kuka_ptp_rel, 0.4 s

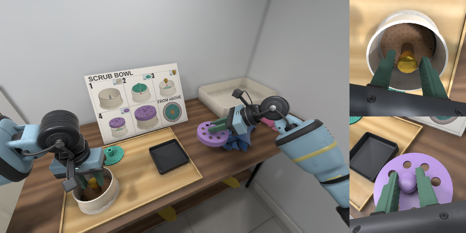R joints 74 35 -29 91 -100 73 -34, 625 -181 929, 36 70 -62, 89 -45 1, 24. L joints 106 49 -81 115 -97 94 -108, 462 221 878, 0 0 -100, -12 99 0, 36. Torso joints 386. Base. Camera 209 -6 1303, 80 -6 -60, -7 -100 0

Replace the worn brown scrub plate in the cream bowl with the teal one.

R: GRIP(1.0)
L: PTP_REL {A1 -0.61, A2 0.02, A3 0.71, A4 0.12, A5 -0.29, A6 0.24, A7 -4.10}
L: GRIP(0.2)
